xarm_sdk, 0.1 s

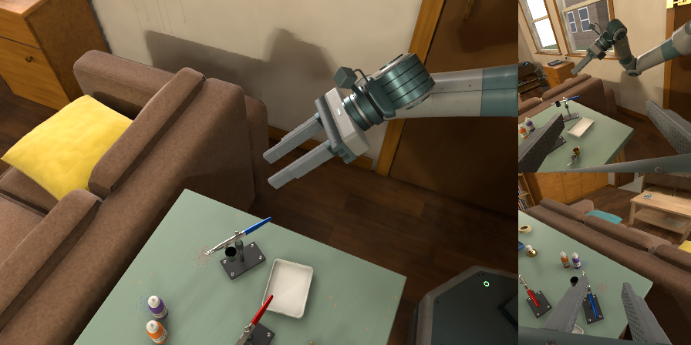R 585 -443 248, 79 -21 -57, -34 -93 -13, 54. L 536 36 312, -16 -95 -28, -99 17 -2, 128. Camera 798 -36 841, -25 -55 -80, -88 47 -5
right.set_servo_cartesian([584.9, -443.5, 248.1, -166.9, -54.1, -31.0])
right.set_gripper_position(357)
left.set_servo_cartesian([536.2, 35.5, 312.4, -176.6, -73.6, -102.9])
left.set_gripper_position(850)

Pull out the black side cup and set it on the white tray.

right.set_servo_cartesian([614.5, -417.3, 234.9, -169.3, -47.4, -37.7])
left.set_servo_cartesian([536.2, 35.7, 312.3, -176.4, -73.7, -103.1])
